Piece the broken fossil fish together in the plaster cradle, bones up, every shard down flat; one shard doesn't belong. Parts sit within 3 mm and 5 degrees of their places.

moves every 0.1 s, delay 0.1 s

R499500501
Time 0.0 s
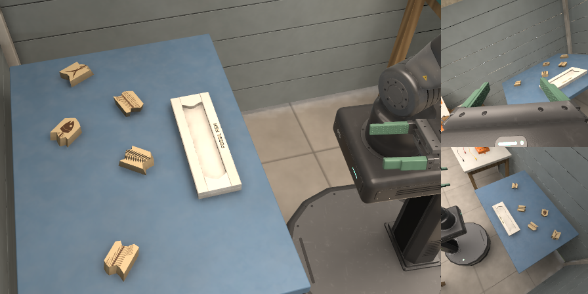C550 R574700414400507502504531595110e626610440

B501496500
B503484500
B505470500
B507457500
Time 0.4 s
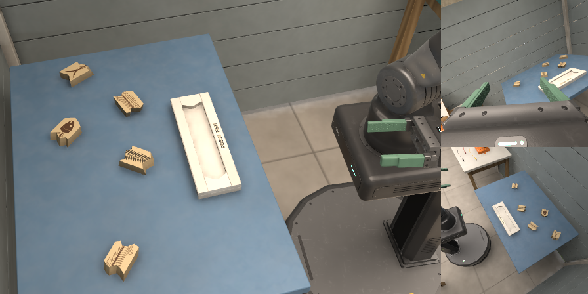C550 R572701420400506502504530595110e624610446

B509448500
B510444501
B510445501
B508450500
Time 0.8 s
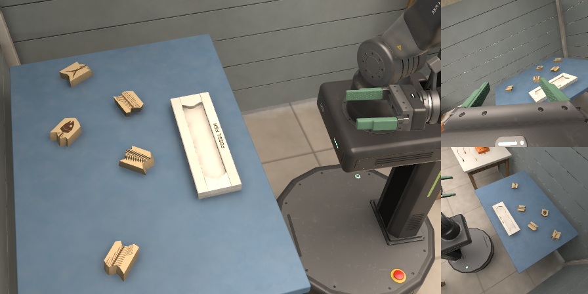C550 R563700444400507501503531595110e616610469

B507459500
B505471500
B502486500
hold
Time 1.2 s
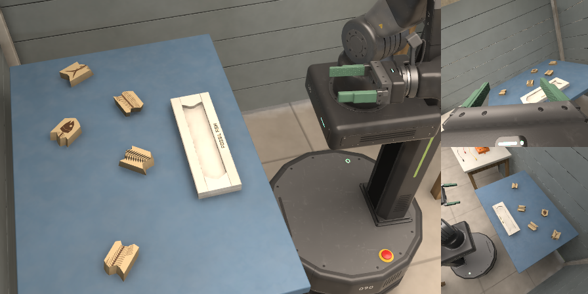C550 R559700457400507501503531595110e612610482

hold
hold
hold
R495499500501500499466
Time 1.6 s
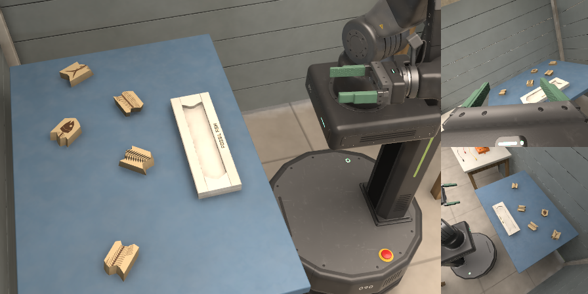C550 R559701456400507501503531595110e612610481

R491498499503501498500
R482495498506502497500
R474492497508502496500
R464489498510502494500
